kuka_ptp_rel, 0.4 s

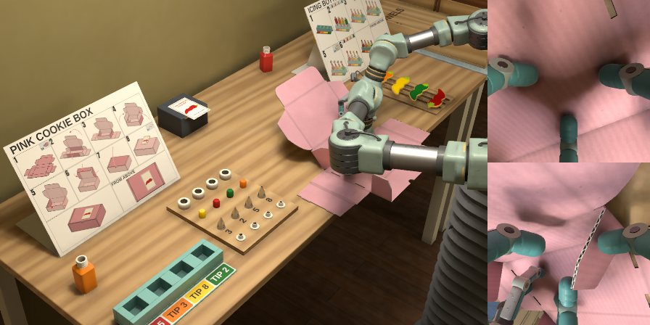R joints 100 10 -119 64 -72 63 -14, 616 9 63, 6 35 -94, -77 -58 -27, 47, tips 0 -30 133, 30 18 134, -26 15 133. L joints 80 30 -87 96 -134 108 128, 510 130 10, 0 0 -100, -12 99 0, 59, tips 0 37 139, 33 -19 139, -32 -19 139. Torso joints 308. Base. Camera -359 1406 1123, 59 -56 -59, -68 -73 1

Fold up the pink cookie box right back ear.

R: PTP_REL {A1 -2.14, A2 -7.71, A3 -3.42, A4 -8.74, A5 -1.77, A6 4.53, A7 0.46}
R: GRIP(42.0)
R: SET_index({index_x -0.8, index_y -1.3, index_z -0.4})
L: PTP_REL {A1 0.03, A2 -0.05, A3 -0.02, A4 0.02, A5 -0.02, A6 0.04, A7 0.05}
L: GRIP(61.5)
